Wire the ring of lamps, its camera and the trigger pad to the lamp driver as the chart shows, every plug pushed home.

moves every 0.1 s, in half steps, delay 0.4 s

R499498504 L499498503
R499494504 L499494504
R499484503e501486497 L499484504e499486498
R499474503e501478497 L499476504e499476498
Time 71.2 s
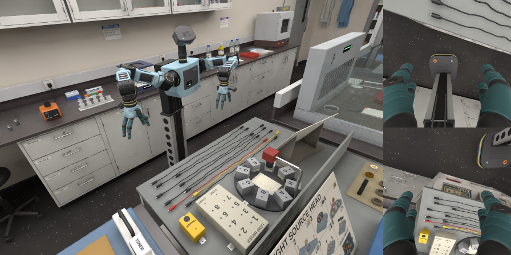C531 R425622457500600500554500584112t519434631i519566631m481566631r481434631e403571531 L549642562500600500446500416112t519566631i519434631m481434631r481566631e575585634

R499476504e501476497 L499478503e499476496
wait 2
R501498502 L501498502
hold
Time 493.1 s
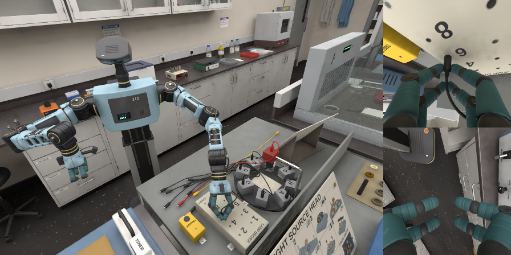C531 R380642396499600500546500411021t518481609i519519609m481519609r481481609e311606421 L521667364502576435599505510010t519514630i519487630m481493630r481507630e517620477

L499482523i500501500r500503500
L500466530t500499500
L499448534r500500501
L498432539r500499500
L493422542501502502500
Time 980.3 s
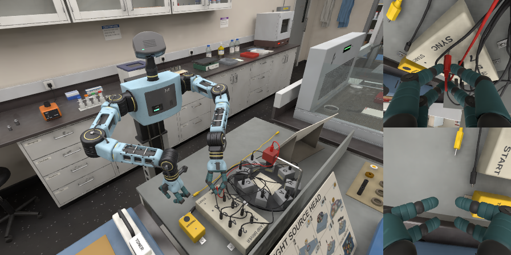C531 R474671388501600500579500439022t519481609i519519609m481519609r481481609e400603406 L520665392497580440600505502006t519511630i519488630m481494632r481504632e534598498

hold
hold
L501508504
L501512504
L501512504
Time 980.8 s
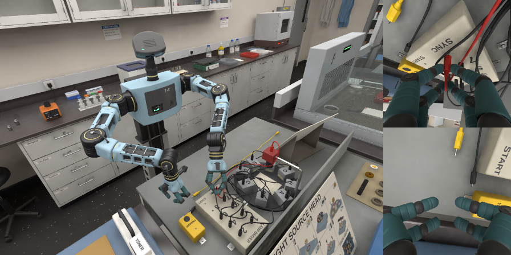C531 R474671389501600500579500439022t519481609i519519609m481519609r481481609e400603406 L520666393497580440600505502006t519511630i519488630m481494632r481504632e534598498

L501514504
L501516502
L501518502
L501522502
L501524502
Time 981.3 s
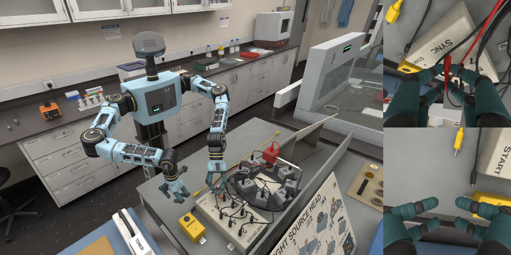C531 R474671389501600500579500439022t519481609i519519609m481519609r481481609e400603406 L520666393497580440600505502006t518511630i519488630m481494632r481504632e534599498

hold
hold
L501516502
L501506502
L501500502
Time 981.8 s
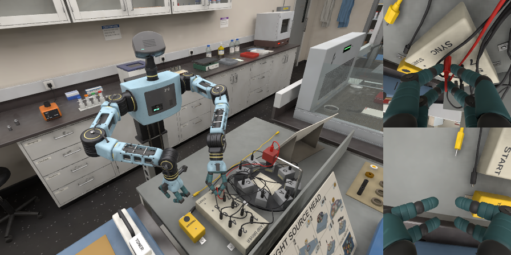C531 R474671389501600500579500439022t519481609i519519609m481519609r481481609e400603406 L520667393497579439600505502006t518511630i519488630m481494632r481504632e534600498

L501494504
hold
L501494504
hold
R499498504 L499494504
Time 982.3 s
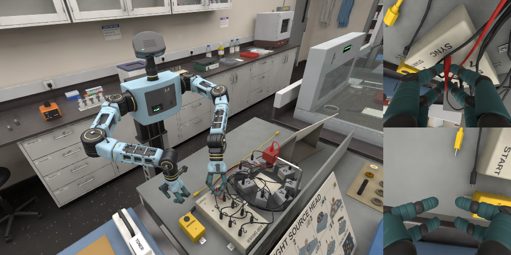C531 R474671389500600500579500439022t519481609i519519609m481519609r481481609e400604406 L520668393497580440600505502006t518511630i519488630m481494632r481504632e534600498

hold
hold
L499496504t500476486i500536475r500461467
Lt500484491i500526484m500528480r500472479
L499498504t500501499i500505497m500503495r500499495
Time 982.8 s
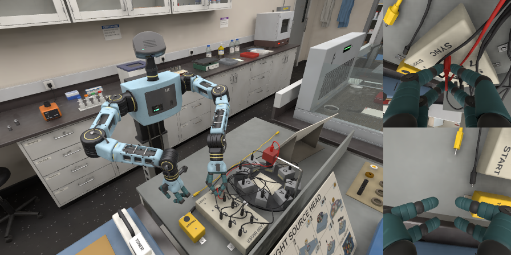C531 R474671388500600500579500439022t519481609i519519609m481519609r481481609e400603406 L520668393497580440600505502006t519511630i519488630m481494632r481504632e534600498

Lt500513501i500488501m500483499r500520499
Lt499515502i500485501m500479500r500523500
Lt499513501i500484501m500480501r500523500
L498500511t500505500i500492500m500491500r500512499e499492498
L496498518t500501500i500498500r500508500
L496496527r500506501
L498494530r500505501
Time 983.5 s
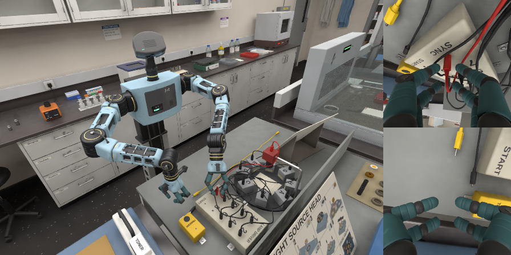C531 R474671389501600500579500439022t519481609i519519609m481519609r481481609e400603406 L520667393497580440600505502033t518525631i519476631m481476631r481522631e534600498

L500490536r500500501
L503484541r500497500
L505476545
L506466549
L508456548
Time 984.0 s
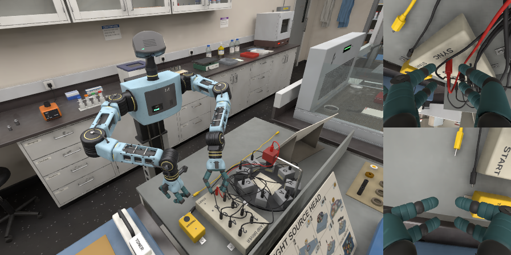C531 R474671389500600500579500439022t519481609i519519609m481519609r481481609e400603406 L519667397497580439600505502037t518527631i519474631m481474631r481530631e537596500

L506450542r500499500
L505462528
L501480515
hold
hold
